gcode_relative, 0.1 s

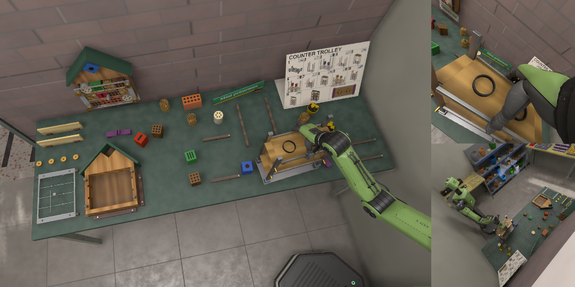R 631 -291 301, -1 5 -100, 87 -48 -4, 96, tips 19 -17 121, 21 111 121, 4 109 124, -12 109 122. Base. Camera 585 269 1381, 26 -28 -92, -75 -66 -1

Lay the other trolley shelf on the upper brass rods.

G91 G1 X0.3 Y-0.2 Z-5.0 A-0.1 B-0.3 C0.0 S96.0
